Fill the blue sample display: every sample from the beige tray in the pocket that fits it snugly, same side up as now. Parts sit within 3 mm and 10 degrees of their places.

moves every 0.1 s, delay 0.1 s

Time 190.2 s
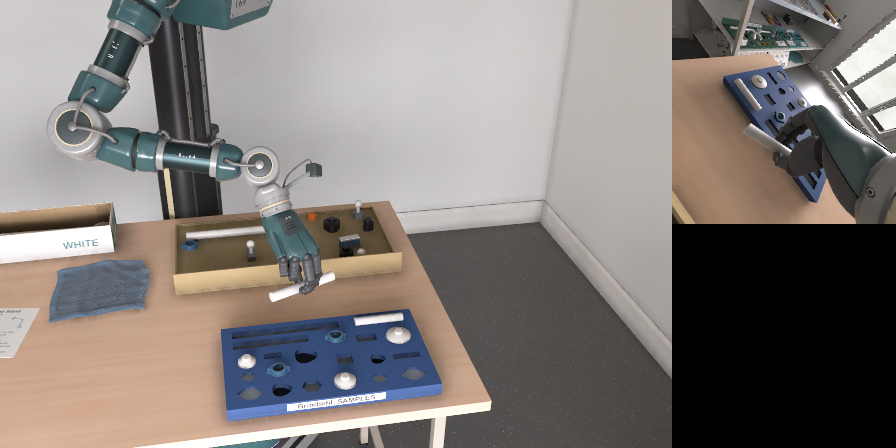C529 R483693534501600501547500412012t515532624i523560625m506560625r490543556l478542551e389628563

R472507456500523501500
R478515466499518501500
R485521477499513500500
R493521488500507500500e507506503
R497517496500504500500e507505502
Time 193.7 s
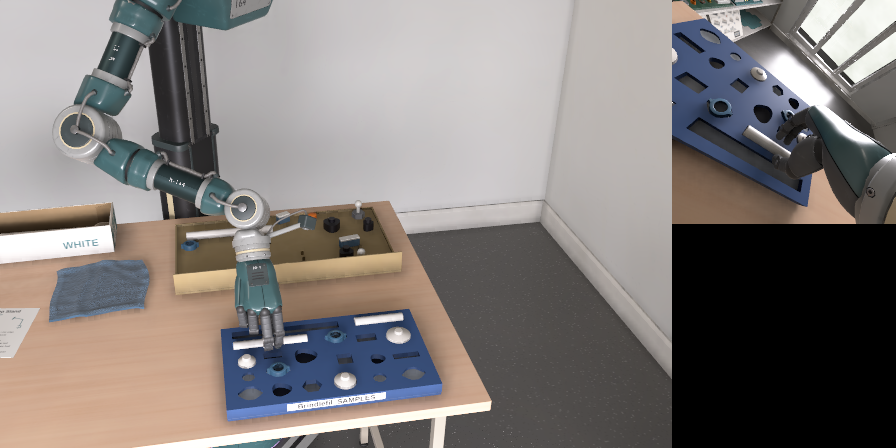C529 R473704516501600501521501402023t515528624i524566625m506566625r490541562l478540555e392630565

Rr500500502l501499503
Rr500500502
Rr500500502
Rl500500501e498493489
Re498486480
Rl500501501e499483477
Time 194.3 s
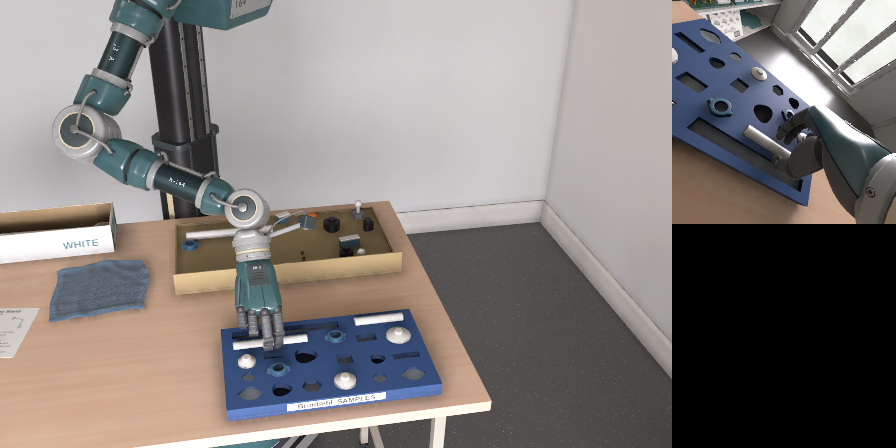C529 R473704516501600500521500402023t515528624i524566625m506566625r490541565l479538559e391628561

Re501483477
R499494504t500499500i500501500m500502500e498483480
R498483508e493484487
R494477520t500499500
R488481539
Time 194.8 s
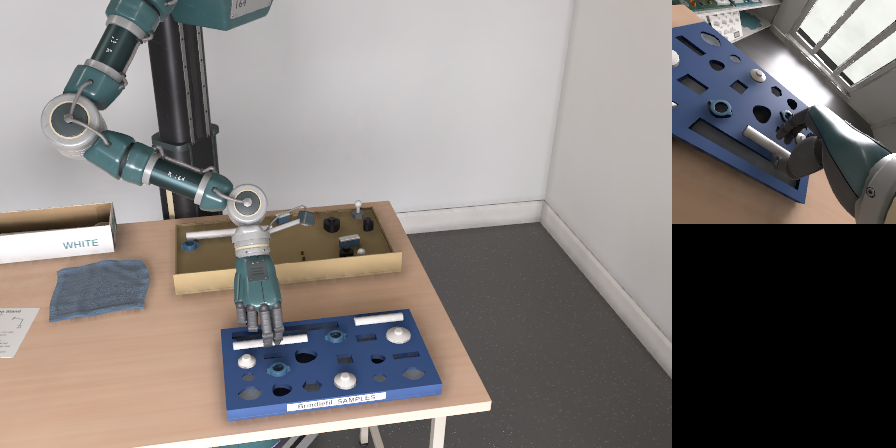C529 R472700518501600500521500402025t515527624i524567625m506567625r490541566l479539559e389619554

R484489553
R483495559500501500500
R483499561e483504521
R483501562e485505522
R483502561e485506526
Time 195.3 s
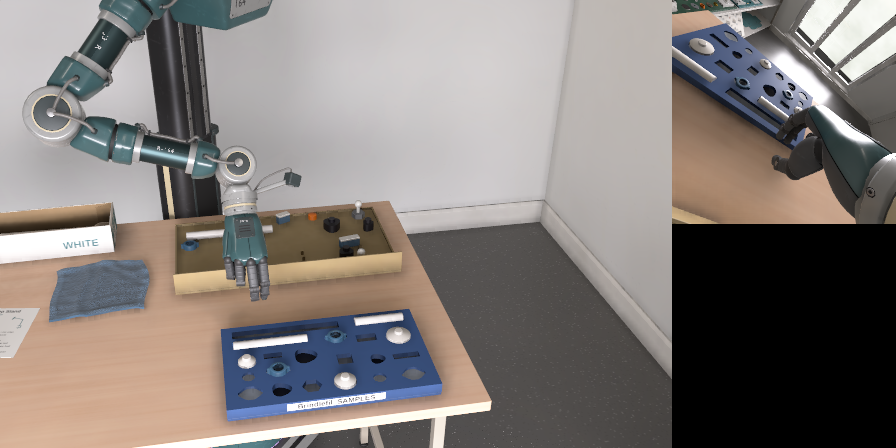C529 R463695547501600500520500402025t515527624i524567625m506568625r490541566l479539559e379620564

R482501561e486507529
R482501561500501500500e487507530
R483501561e488507532
R483501560500501501500e489505534
R483501560e490504535
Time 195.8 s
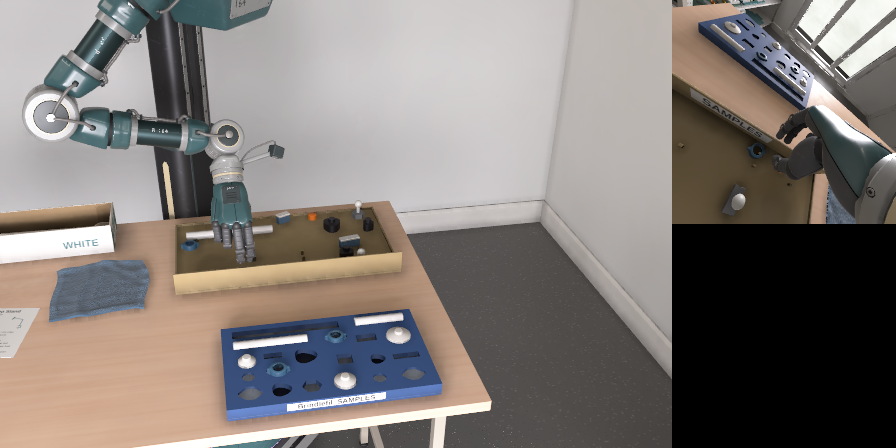C529 R453696579501600500519500402025t515527624i524567625m506568625r490541566l479539559e372624581

R483501560e491503535
R484502558
R485504553501501500500
R487507546
R491510534
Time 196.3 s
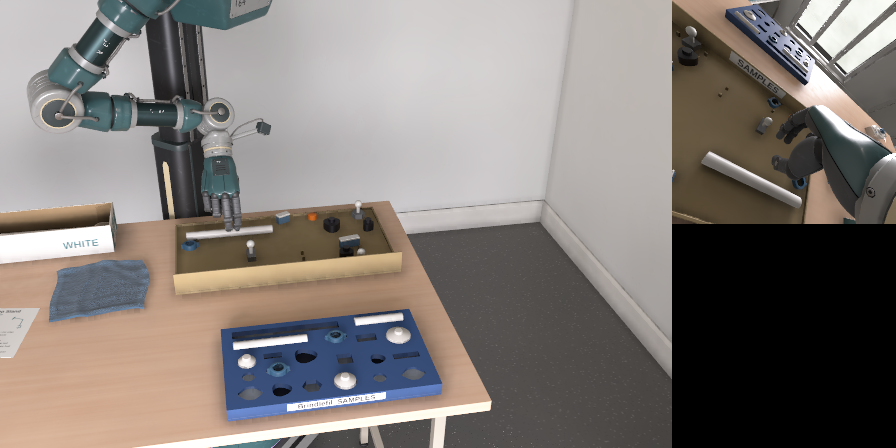C529 R445696607501600500518500402025t515527624i524567625m506568625r490541566l479539559e368625597

R495513520
R498512510
R500507504
hold
hold
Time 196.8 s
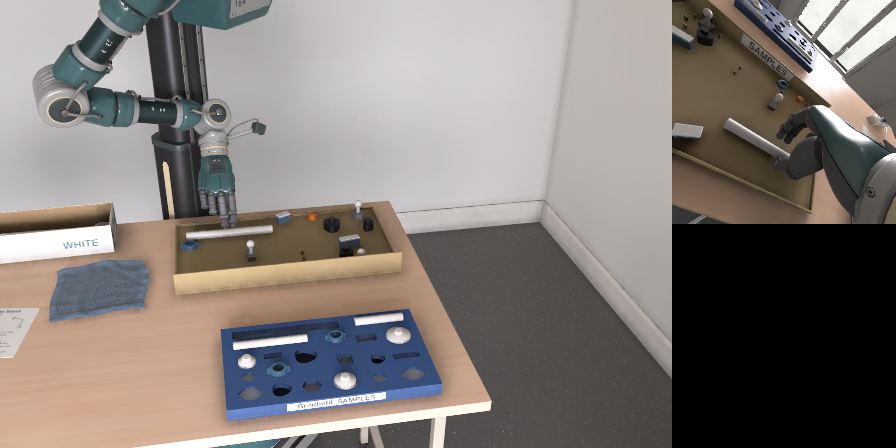C529 R442701617501600501517501402025t515527624i524567625m506568625r490541566l479539559e368626604

hold
hold
R502500499
R502501499
hold
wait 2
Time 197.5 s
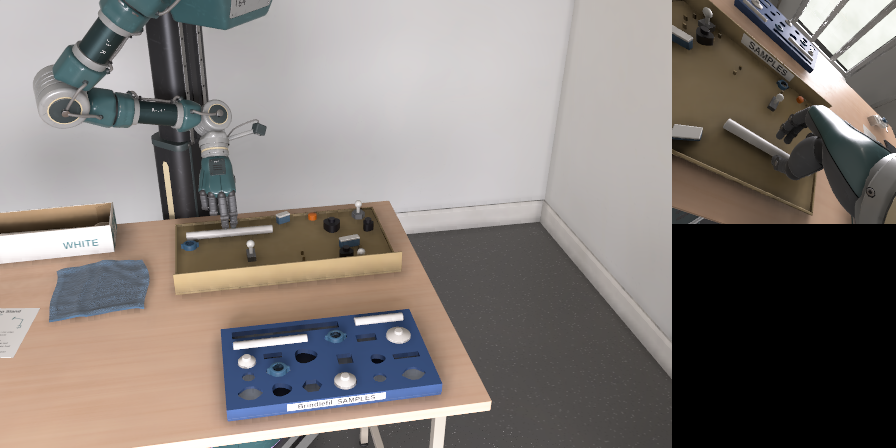C529 R442702617501600501517501402025t515527624i524567625m506568625r490541566l479539559e368626603

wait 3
R502506500e503503497
R502511500e505505497
R502514500
R502513500
R501509500
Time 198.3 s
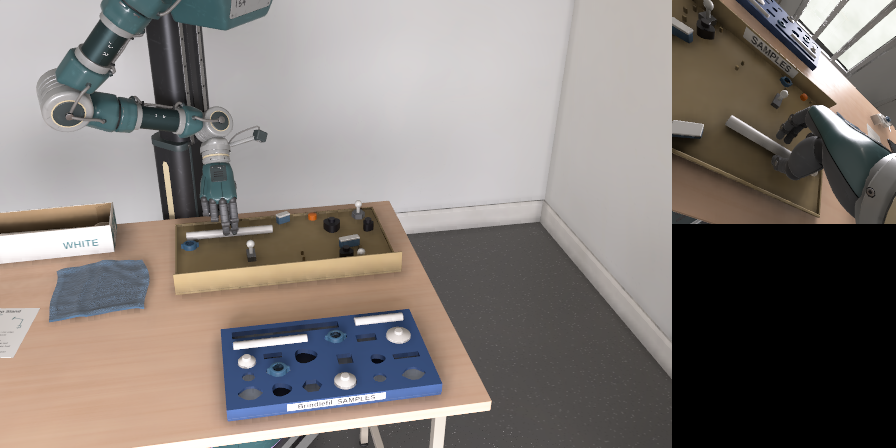C529 R442707617501600501517501402025t515527624i524567625m506568625r490541566l479539559e370628603

R501505500
hold
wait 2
Rt500505500i500495500m500495500
hold
Ri500495500m500495500
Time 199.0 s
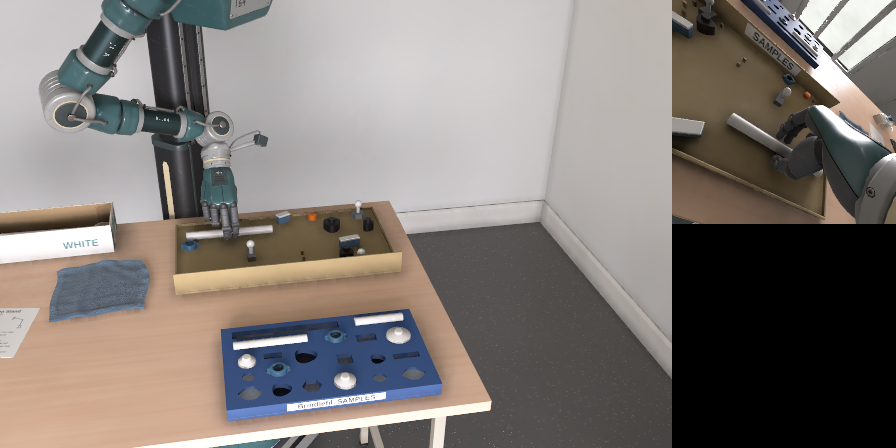C529 R442708617501600501517501402021t515529624i524565625m506565625r490541566l479539559e371629603

Rt500504500i500495500m500495500
Ri500495500m500495500
Rt500500499i500499500m500499500
Rt500505499i499498499m500499499
Rt501510497i499496498m500497498r500500497l500500497
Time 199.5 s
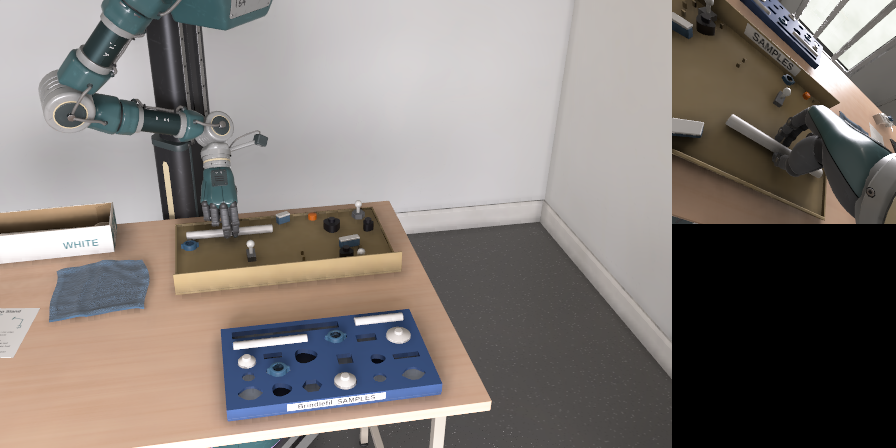C529 R442708616501600501517501402015t515531625i524560626m506561626r490541566l479539559e371629603

Rt501512497i499495498m500496498
Rr500500497l501500497
R501493500t501511497i499494498m500495498r500500497l501501498
R502481498l501501498
R506473487r500500497l500500498
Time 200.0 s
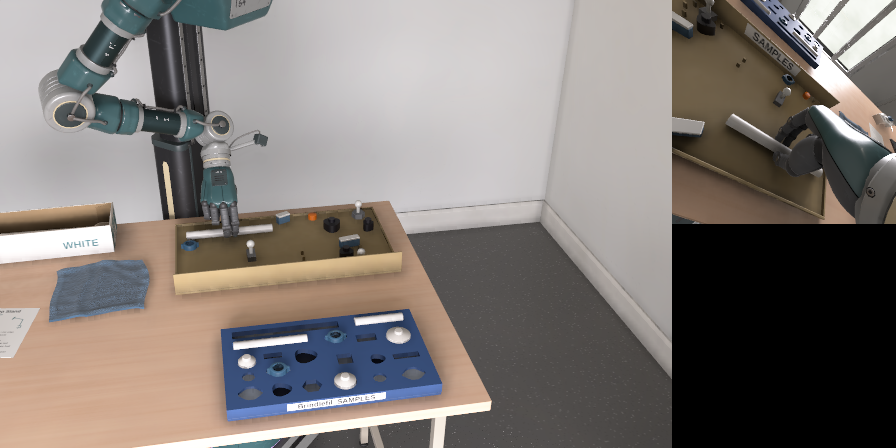C529 R442707617501600501517501402013t515533624i524560625m507561625r490541562l479540556e370628603

R513472470r500500497l500500498
R519479455e503499470
R523489446r500501497l500501498e509501465
R524496443e511502466
R524499444e512501467
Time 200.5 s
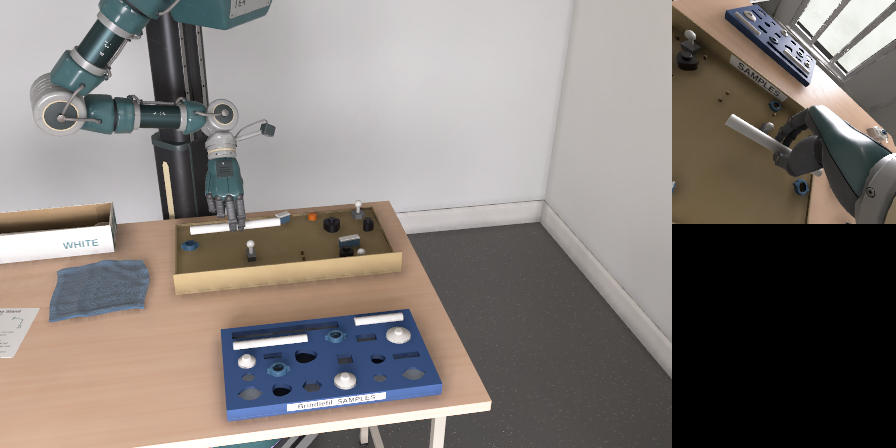C529 R449696599501600501517501402013t515533624i524560625m507561625r490541558l479540553e371627592

R523499444r499501499l500501499e513501468
R523499444e514499468
R523499444e515498469
R523499443e516497470
R523498443e516497472
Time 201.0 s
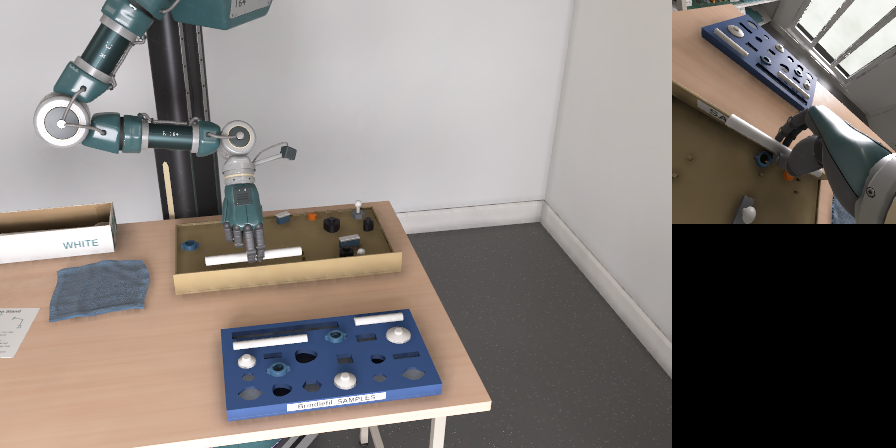C529 R463696565501600501517501402013t515533624i524560625m507561625r490542556l478542551e380627572

R522498444e517497474
R522499445e519498476
R522501446e520498478
R519504452e520500482
R515509461e518502488
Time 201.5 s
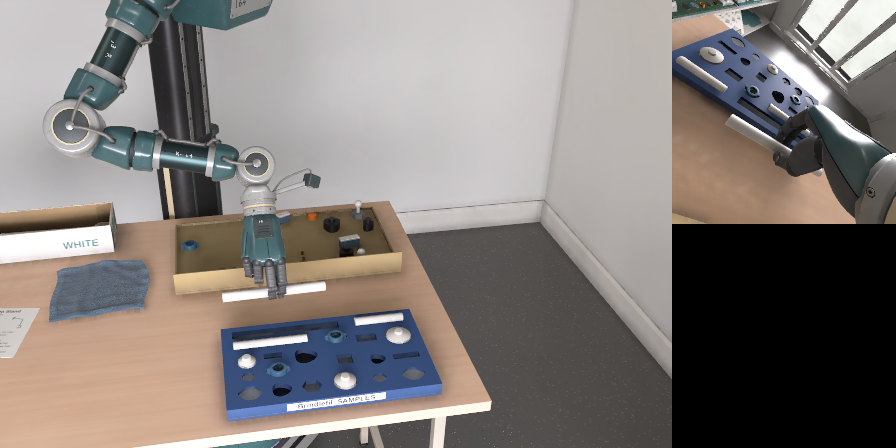C529 R476696535500600501518501402013t515533624i524560625m507561625r490542556l478542551e391626560

R510514474
R505516489
R501513499
R500506501
R500501501
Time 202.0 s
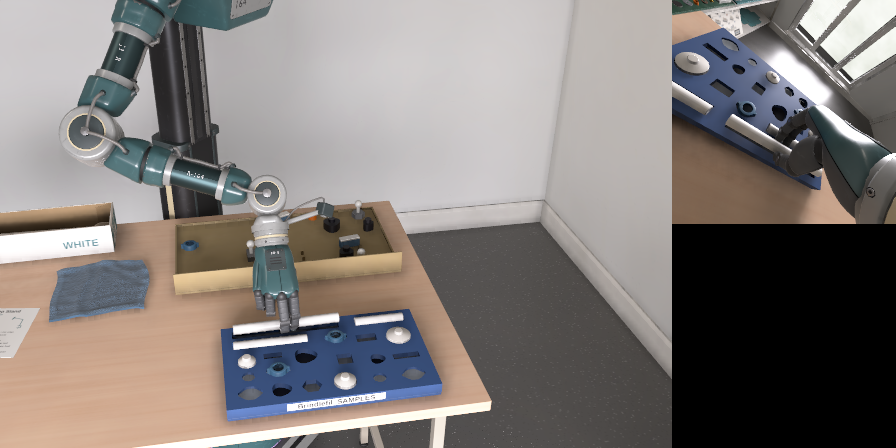C529 R479703525500600501518501402013t515533624i524560625m507561625r490542556l478542551e396629560

hold
hold
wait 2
R498499502
hold
hold
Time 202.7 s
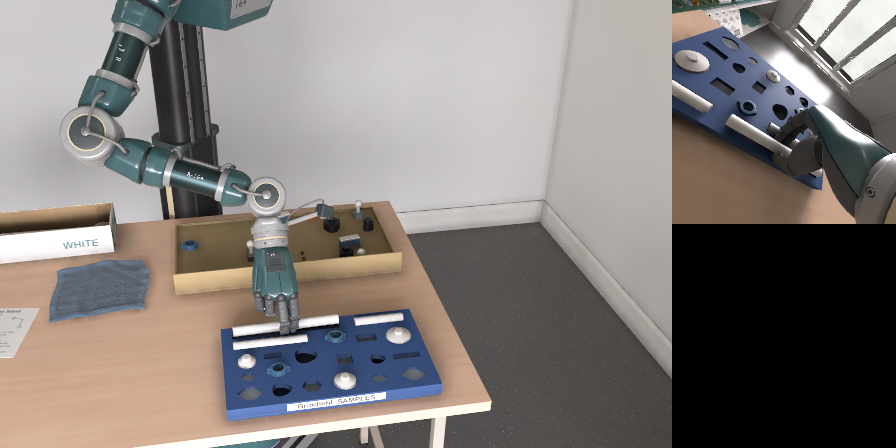C529 R479704525500600501518501402013t515533624i524560625m507561625r490542556l478542551e396629560

hold
hold
hold
R500499502
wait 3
R500499501
R500499500500501499500
hold
R499500500
hold
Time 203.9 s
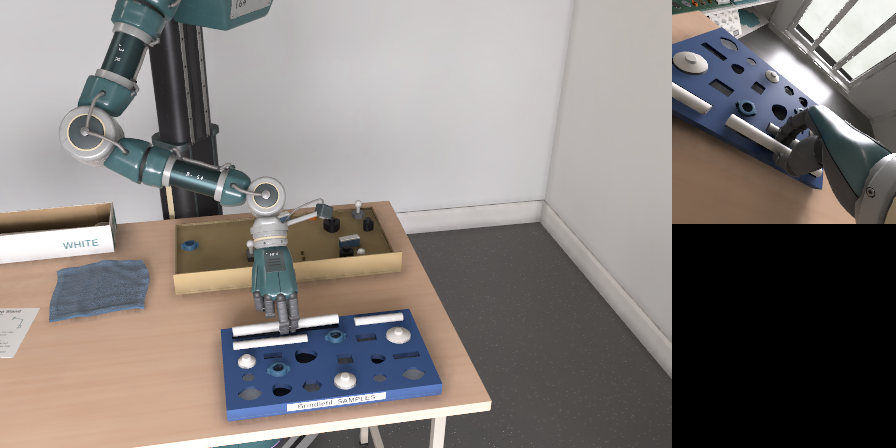C529 R479704525501600501517501401013t515533624i524560625m507561625r490542556l478542551e396629560

hold
hold
Rt501506499i500497500m499497499
Rt500501500i500499500m500499500
Rt500499500i500501500m500501500
Rt500499500i500502500m500502500
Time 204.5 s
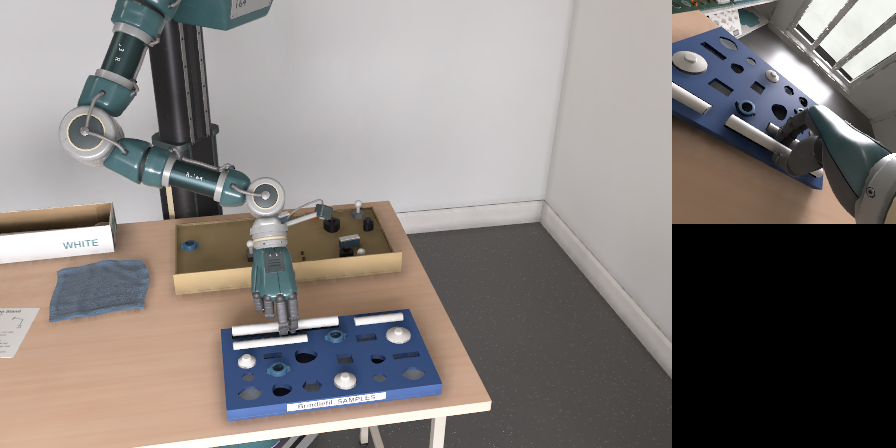C529 R479704525501600501517501401014t515531625i524561626m506561625r490542556l478542551e395629560

Rt500498500i500503500m500503500
Rt500497500i500504500m500504500r500499502l500499501
Rr500499504l501498505
Rt500498500l500499503
Rr500499506l501498504
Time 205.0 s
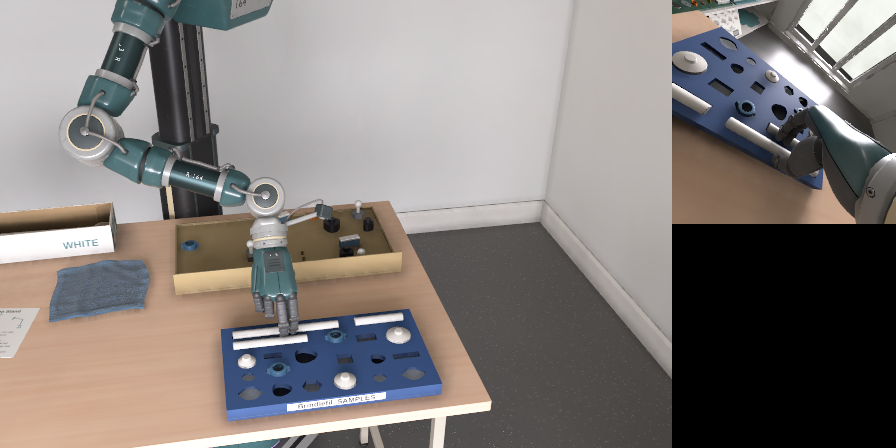C529 R479704525501600501517501401021t515529624i524565626m507565625r490541559l478540554e395629560

Rl501498503
Rr500499505
Rr500500502l500500502
Rr500500502
hold
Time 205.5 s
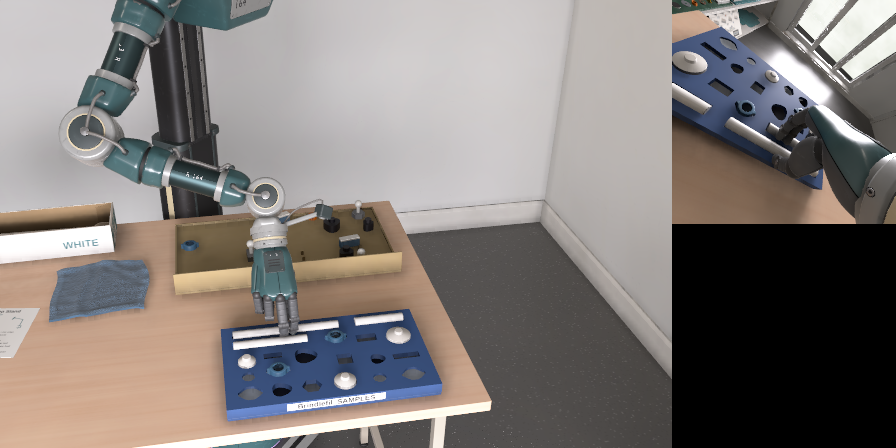C529 R479704525501600501517501401022t515528624i524565626m507566625r490540566l478539559e395629560

Rl500501501
R498494504t500495500i500505500m500505500
R495484507499499500500t500494500i500507500m500506500
R488480517499497500500
R478484532500496501500e473484500
R470491544500495500500m500501500e468482504
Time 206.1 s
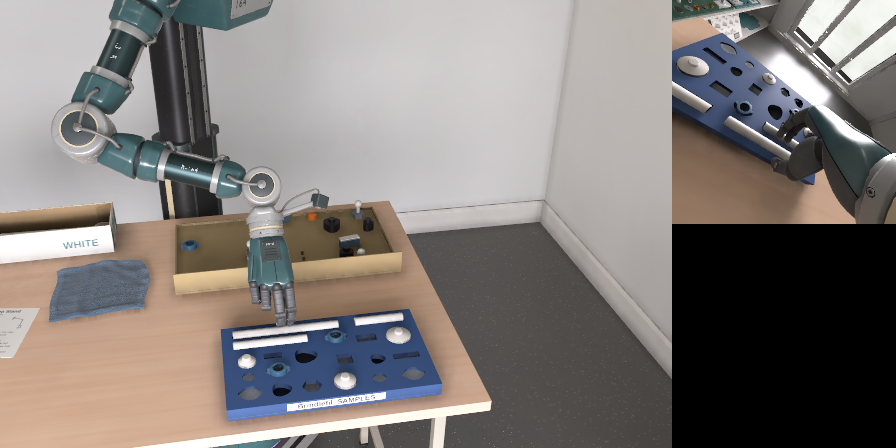C529 R475698530501600500519500402034t515522624i524572626m507571625r490540566l478539559e388624560

R467496548500493500500
R466500549500492500500
R466501549500492500500
R466501549500491500500e473480510
R467501549500490501500e475479508
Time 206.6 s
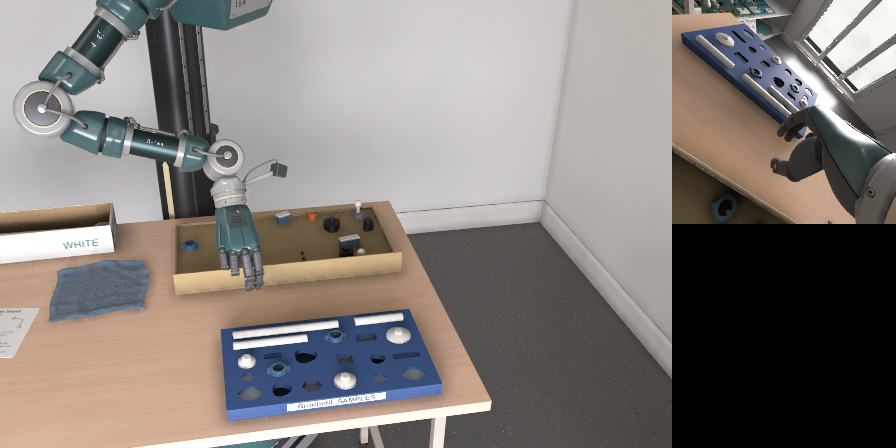C529 R457696555501600500532500405035t515522624i524572626m507572625r490540566l478539559e371615566

R467501549501491501500e477481510
R467501549501491500500e478482513
R466501549500491500500e480482514
R466501549500491500500e482484515
R468501548500492500500e484486516
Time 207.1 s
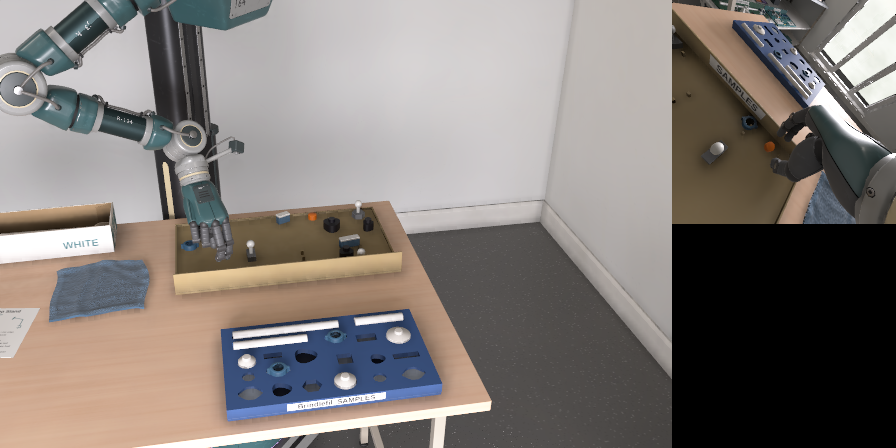C529 R438696581501600501548500412035t515522624i524572626m507572625r490540566l478539559e360606573

R469502545500493501500e486489516
R472506540500495501500e488492516
R477510534500496500500e496499508
R484513524500497500500e502504501
R492516512e503507502
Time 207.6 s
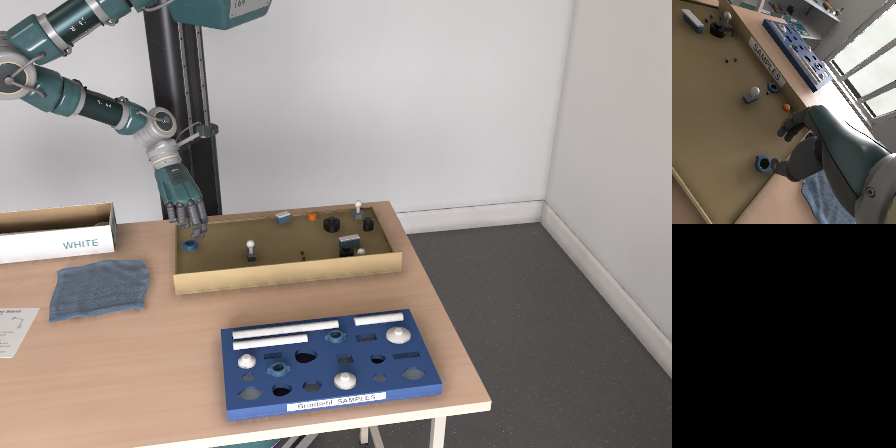C529 R423699603501600500557500418035t515522624i524572626m507572625r490540566l478539559e356604580

R498513505501499500500
R500506502
hold
R501500500500500501500
hold
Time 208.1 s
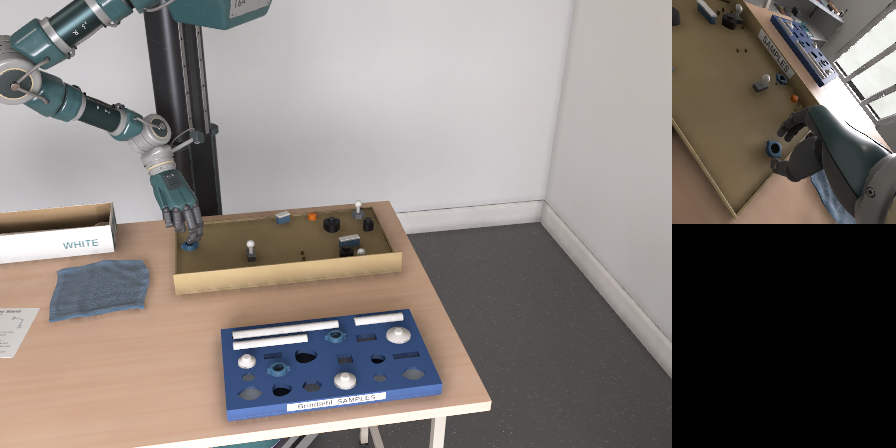C529 R421703605501600501558500419035t515522624i524572626m507572625r490540566l478539559e356605581

hold
hold
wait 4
R503500499
hold
hold
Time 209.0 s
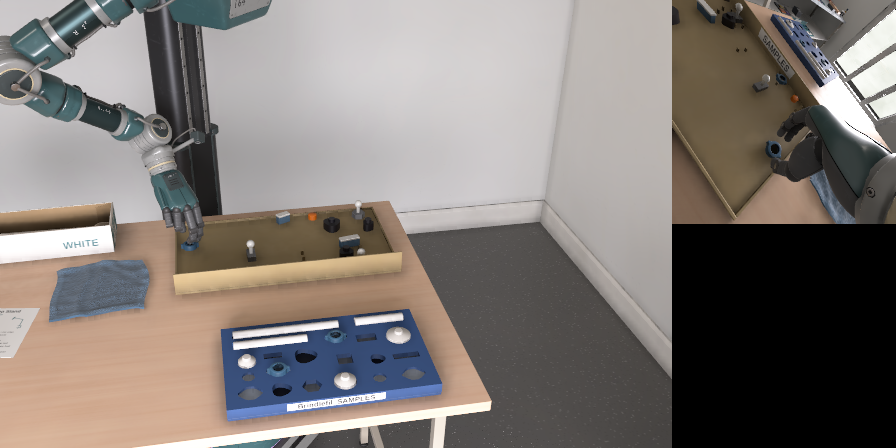C529 R422703604500600501558501419035t515522624i524572626m507572625r490540566l478539559e356606580

hold
R502505500
R502510500
R502512500
R501511500
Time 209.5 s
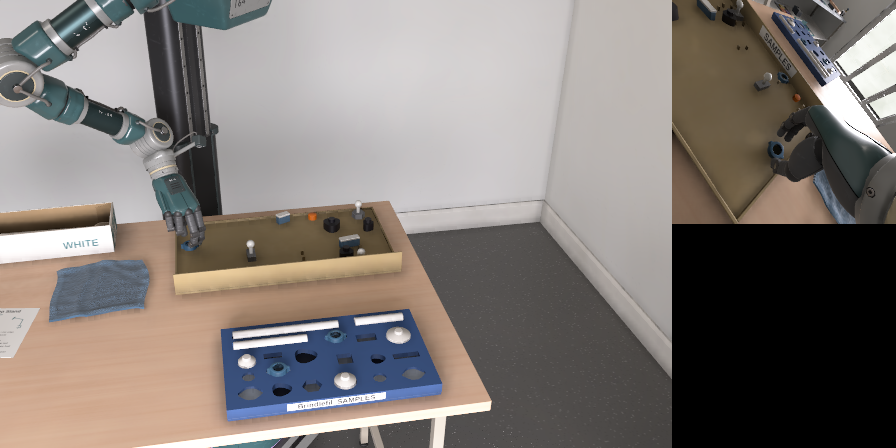C529 R422706604500600501558501419035t515522624i524572626m507572625r490540566l478539559e357607582

R501508500
R502504500
hold
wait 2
Rt500506500i500494500m500495500
hold
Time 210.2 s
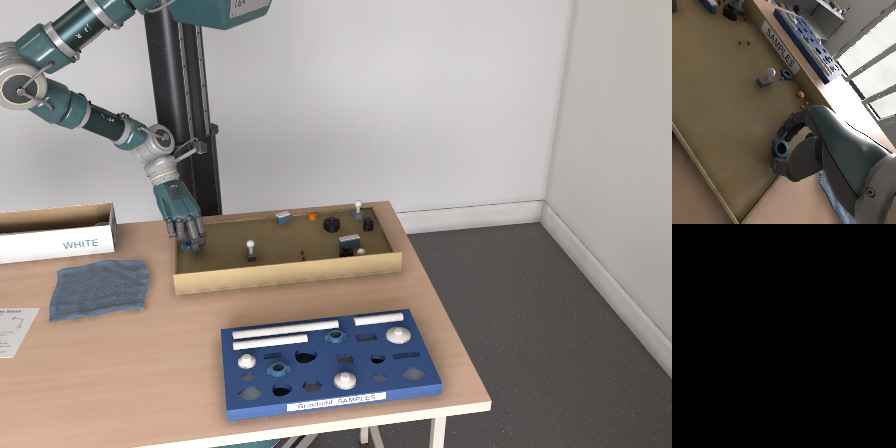C529 R422709604500600501558501419035t515522624i524572626m507572625r490540566l478539559e358609582

Ri499494500m500495500
Rt500505500i499494500m500495500
Rt501500500i500494500m499500500
Rt500502499i500498499m500499499
Rt501507498i500498499m500497499r500500499l501500499
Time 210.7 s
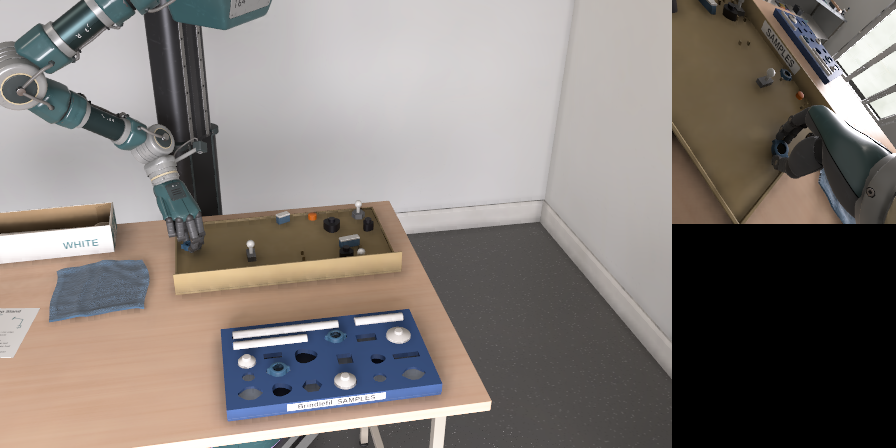C529 R422709604500600501558501419024t515526625i524564626m506567626r490540566l478539559e358609582

Rt501513497i499497498m500495498r500500497l501500497
R502493499t501509498m500496499
R503479498r500500497
R512471490r500500497l501500498
R526472476l501501498e505492476
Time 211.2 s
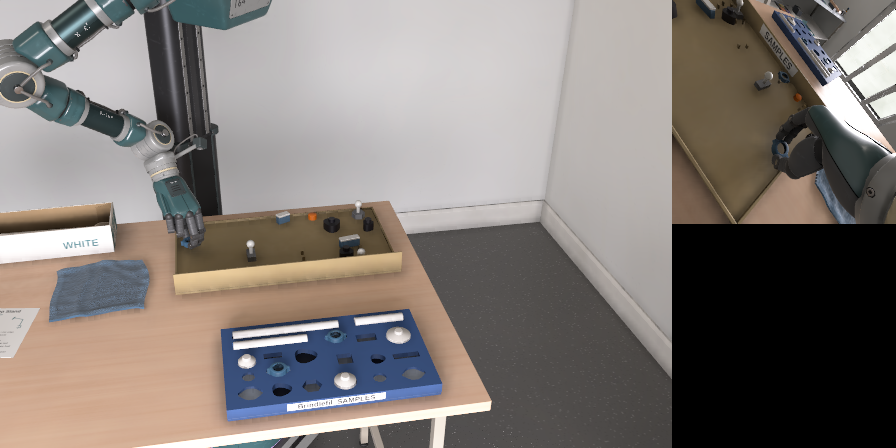C529 R423705604500600501558501419023t515528624i524565625m506567625r490540563l479539557e357607581

R538480464t501509498m500495498r500500497l500501498e512500472
R544490459r500500497l500500498e517507474
R546496457e520512477
R546498457r500501497l500501498e522513479
R545499457i499496499l500501498e523513480
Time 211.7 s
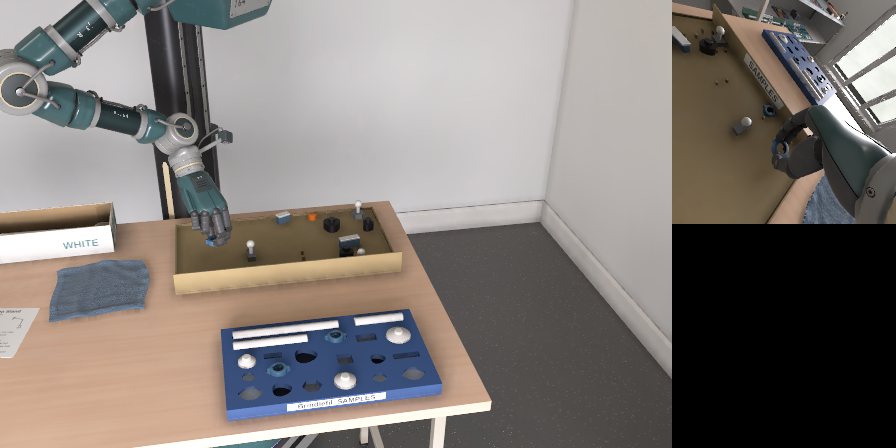C529 R444696583500600501558501419022t515528624i524565625m507566625r490540559l479540553e366610567

R545499457499501499500t500510497i499495499e525514481
R546499456t501511497m499495498r500501499l500501499
R546499457t501512497m499494498
R545499457r500502499
R544499457500501500500e532512483
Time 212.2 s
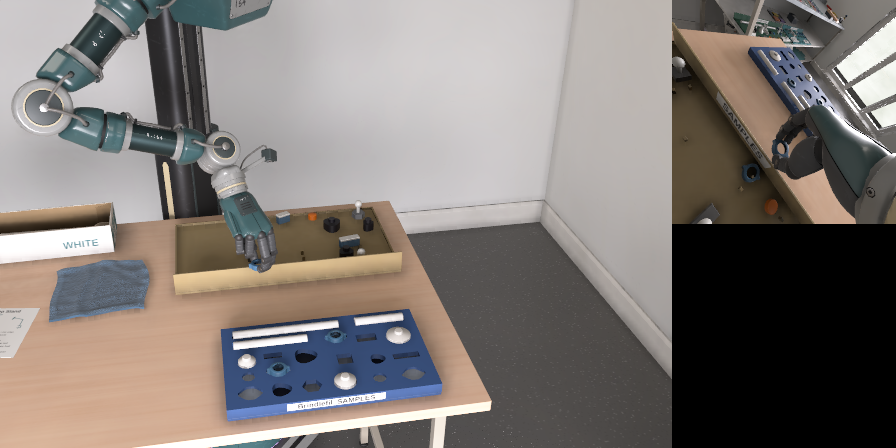C529 R469696560501600501558500418022t515528624i524565625m506566625r490541557l478542551e381618558

R545499456e535511484
R545499457e536511487
R544499458e537510488
R544498458
R544498457
